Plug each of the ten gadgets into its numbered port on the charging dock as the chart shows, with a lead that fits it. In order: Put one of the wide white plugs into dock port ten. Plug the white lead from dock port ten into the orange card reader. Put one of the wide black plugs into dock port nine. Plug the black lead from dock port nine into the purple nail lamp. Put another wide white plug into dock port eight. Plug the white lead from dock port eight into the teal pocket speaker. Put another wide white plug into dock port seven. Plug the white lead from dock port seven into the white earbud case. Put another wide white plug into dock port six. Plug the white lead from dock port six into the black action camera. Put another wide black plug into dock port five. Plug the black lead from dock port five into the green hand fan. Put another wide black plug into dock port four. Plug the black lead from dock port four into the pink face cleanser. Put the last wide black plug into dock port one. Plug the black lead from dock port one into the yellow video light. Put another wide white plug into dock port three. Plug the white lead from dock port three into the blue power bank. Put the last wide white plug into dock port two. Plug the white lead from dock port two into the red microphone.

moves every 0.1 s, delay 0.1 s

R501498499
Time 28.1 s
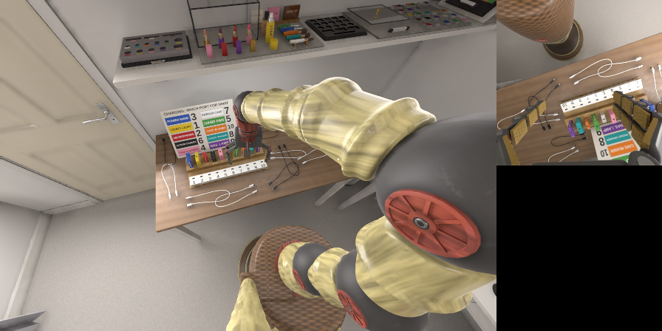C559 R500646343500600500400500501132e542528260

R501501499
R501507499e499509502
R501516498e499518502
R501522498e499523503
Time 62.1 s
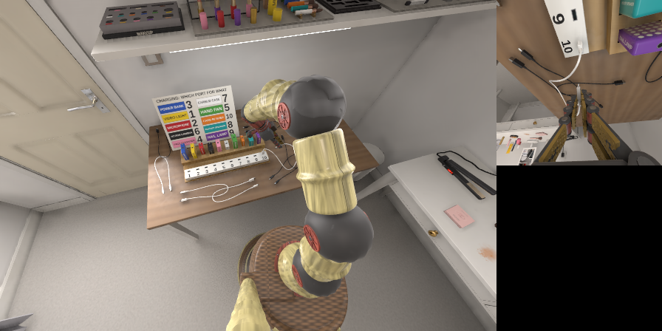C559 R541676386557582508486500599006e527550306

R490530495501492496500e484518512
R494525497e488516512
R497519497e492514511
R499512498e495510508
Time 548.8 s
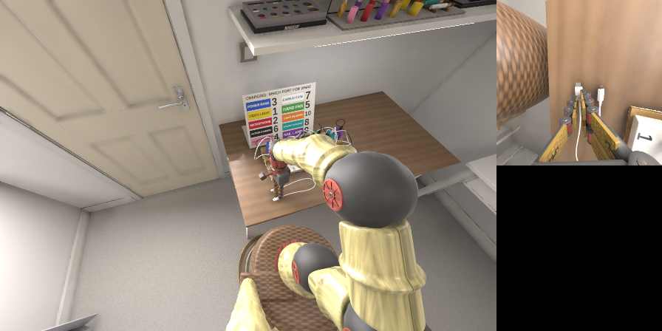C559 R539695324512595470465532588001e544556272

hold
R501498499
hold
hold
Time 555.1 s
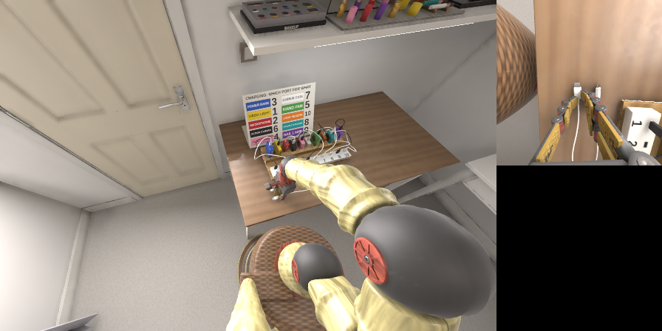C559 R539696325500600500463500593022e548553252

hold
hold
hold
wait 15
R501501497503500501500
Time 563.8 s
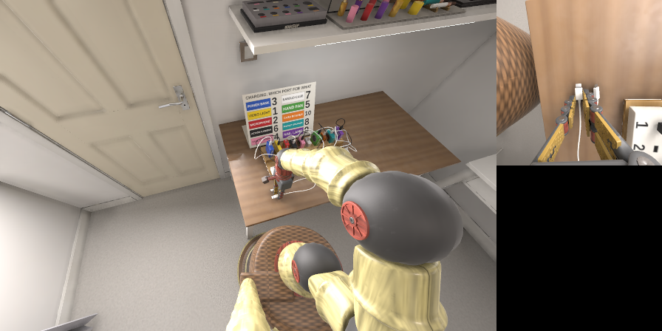C559 R539696325504599488473512595014e546552262

R500481499500498501500
R500471499500495501500
R500462500500488501500
R499456501500481502500
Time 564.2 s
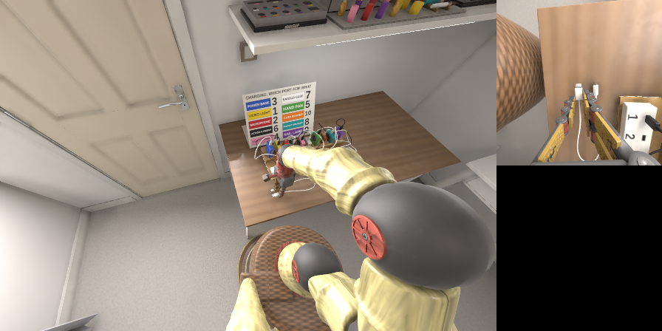C559 R539687325503599489467511594014e547549257

R496455503499474503500
R495458505499470504500
R494464507499467504500
R494468508499465504500
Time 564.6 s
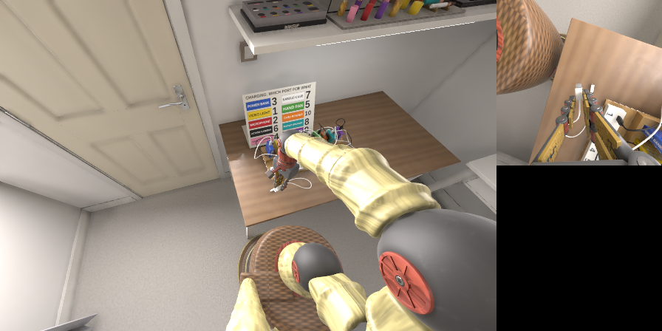C559 R537670327503600491434509574014e548544248

R493474508500464503500
R493479509500464503500
R493484511500464504500
R493487512501463504500
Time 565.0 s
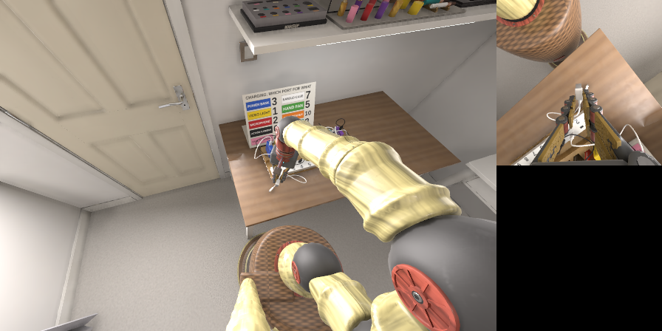C559 R533660331503600492405505530014e549542245

R494490512503463503500
R494492512504464503500
R495495512506466504500
R495498513508466505500
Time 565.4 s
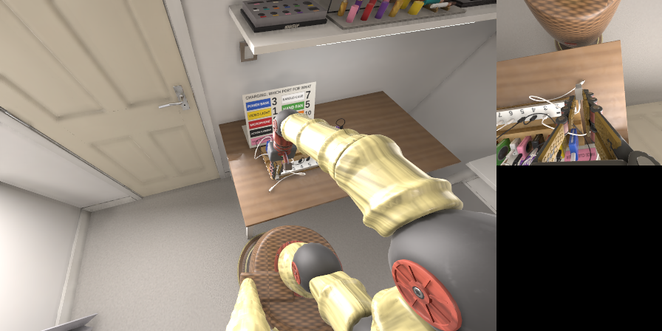C559 R530656337501600497403500478014e548541246

R496500512510467507500
R496501512511468508500
R497503511511470510500
R497505511510471511500
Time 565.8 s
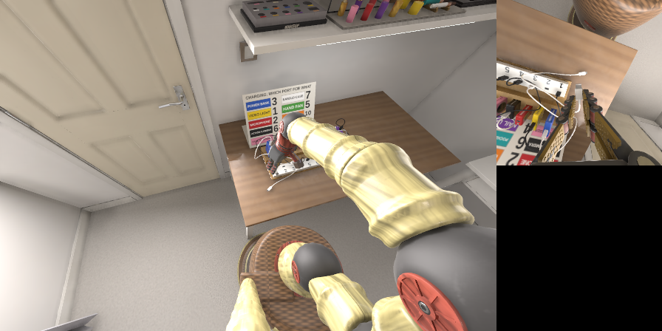C559 R528657342489599510424498435014e549542243

R497506510509471512500
R497509509509471513500
R498512508508472514500
R498515507506473514500
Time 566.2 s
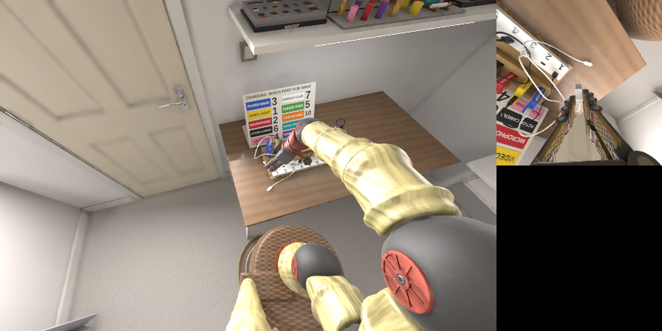C559 R527661347467593513458498409014e548544246

R497518507505473515500
R497522506504472515500
R498526504502473514500
R499530503501474512500
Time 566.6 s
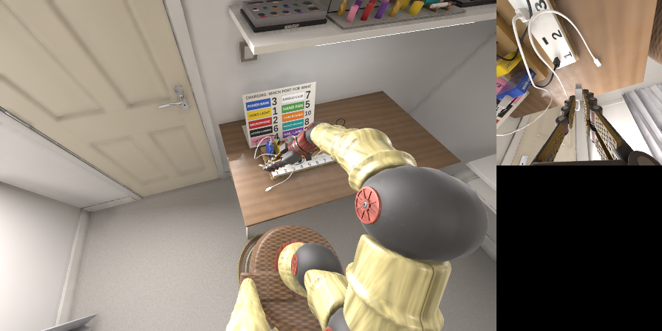C559 R525669350445584500498499400014e551550263

R500532502501479508500
R500531501500485505500
R501525499500491503500
R502519499
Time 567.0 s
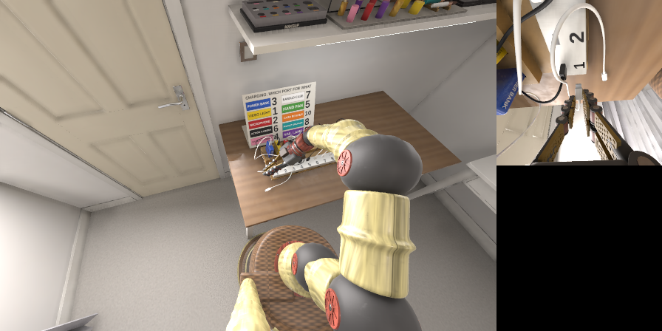C559 R525683351438577483526499403014e554560283

R502511500501499500500
R501505500
R501501500
R501500499
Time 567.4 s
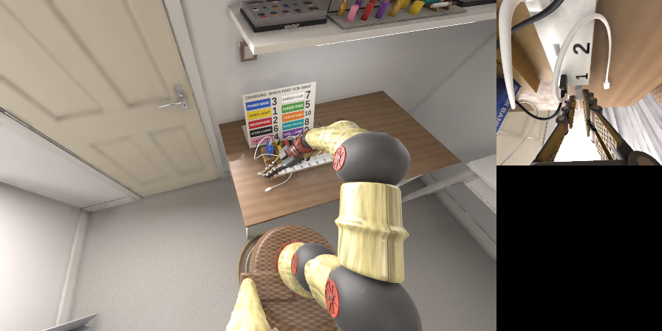C559 R525688351438577482528500404014e555563288

hold
hold
R502498499500500500509
R504497500
R506496501
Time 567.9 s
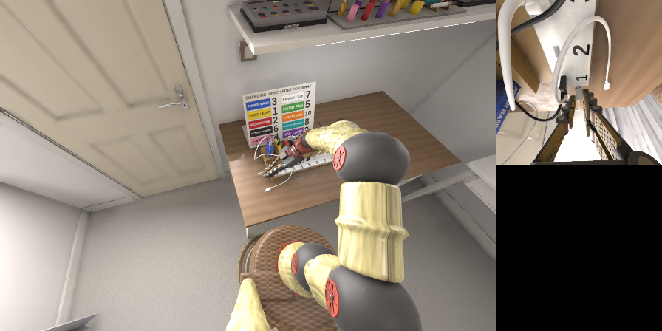C559 R526688351438577482527500404014e555563288

R508496501
R508496501501500499500
R507496501501500496500
R504496500502500491500
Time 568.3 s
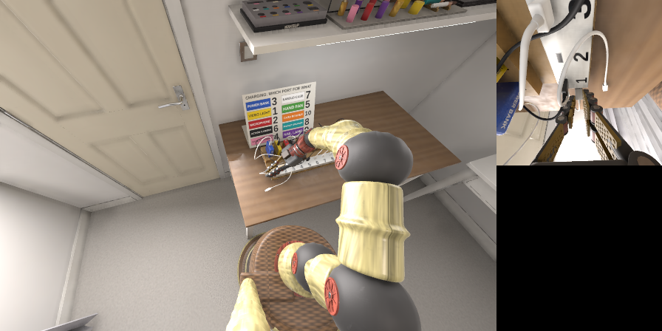C559 R529687352439577483527500404015e556563288

R501496499504500486500
R500496499505500483500
R501496499505500482500
R501496500505500482500
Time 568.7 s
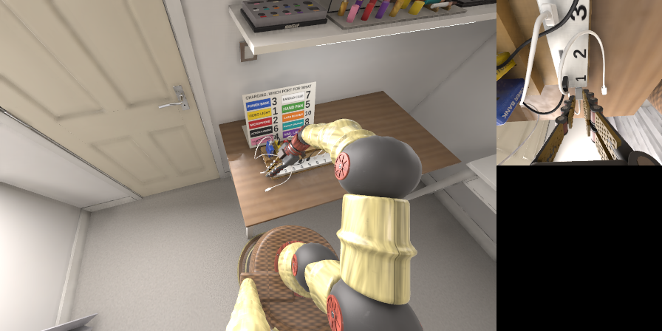C559 R529686352456589487527500404016e552559282

R501496500506500483500
R500496499506499483500
R500497499505499482500
R500497500505500482500
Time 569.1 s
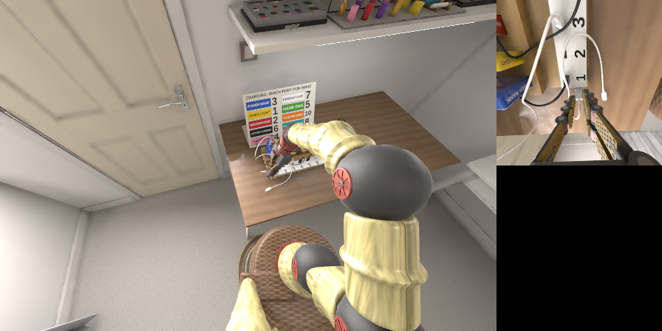C559 R529685352480598494528500404016e548554274

R501497500505500482500
R501497499505500483500
R500498499505500483500
R500498499505500486500
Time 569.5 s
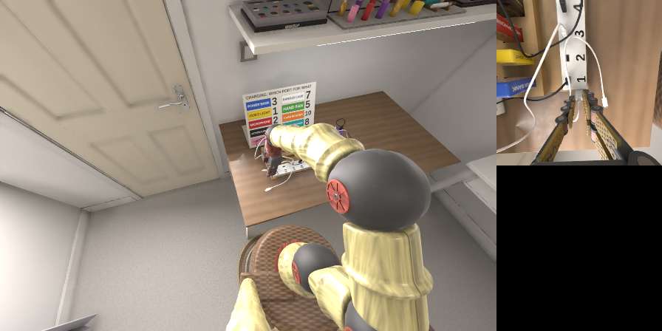C559 R529685352506600501527500404016e544552271

R500498499503500490500
R501498499502500495500
hold
hold
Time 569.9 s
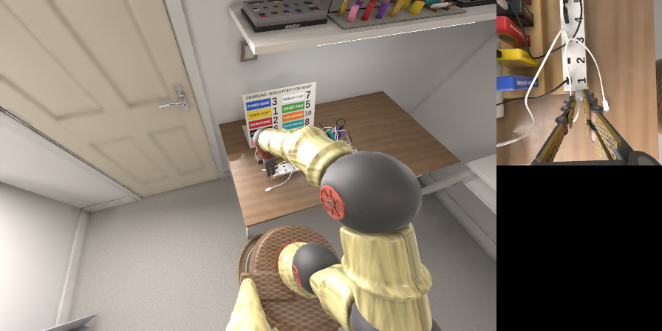C559 R528685352518598505527500404015e541552270

R502498499500500500490
hold
hold
R501499499
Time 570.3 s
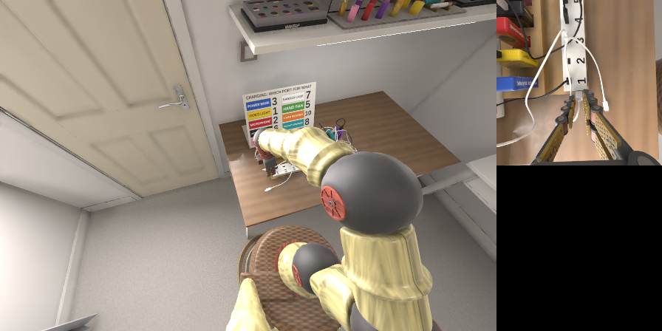C559 R528685352518598505527500404015e541552270

hold
hold
hold
R498497498
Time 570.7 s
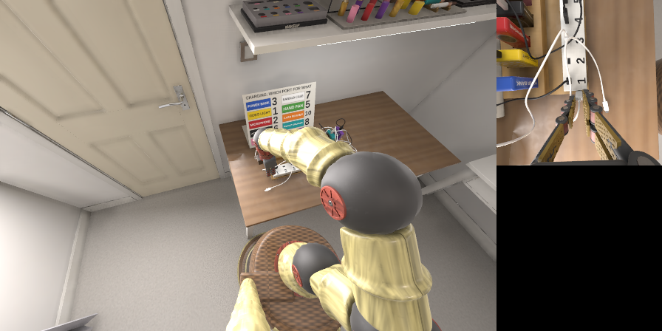C559 R528685352518598505527500404015e541553270

R496495497
R494491497
R493488497
R495488498
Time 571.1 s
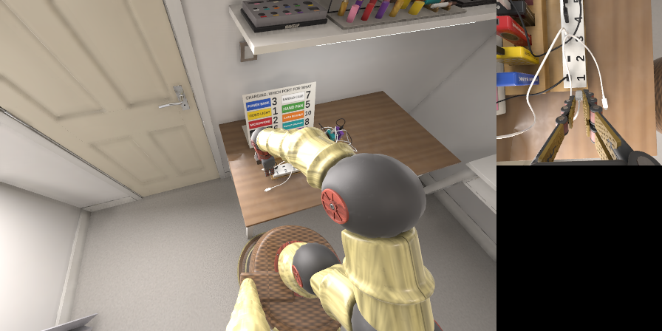C559 R526683352518598506527500404014e541552269

R497491498
R499494499
hold
Re502516494
